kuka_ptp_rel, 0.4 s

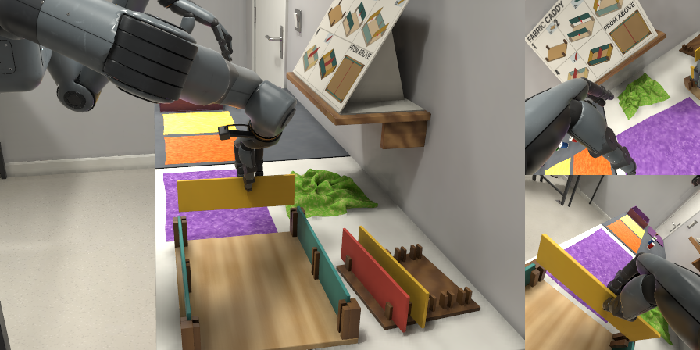R joints 55 58 -76 106 100 -40 -46, 488 -71 966, -1 5 -100, -1 100 5, 0, tips 17 37 124, 24 54 125, 6 53 124, -13 50 121. L joints 13 18 -18 144 7 -115 30, 447 176 1183, 0 0 -100, -100 0 0, 96, tips 17 13 122, 29 -106 123, 6 -107 125, -18 -107 121. Torso joints 818. Base. Camera 231 -1085 1416, 25 89 -38, 96 -27 0

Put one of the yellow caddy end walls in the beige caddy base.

R: PTP_REL {A1 -0.16, A2 -2.53, A3 0.76, A4 -3.95, A5 2.86, A6 -2.69, A7 -3.58}
R: GRIP(0.2)
L: PTP_REL {A1 0.03, A2 0.00, A3 -0.12, A4 0.06, A5 -0.08, A6 -0.07, A7 0.07}
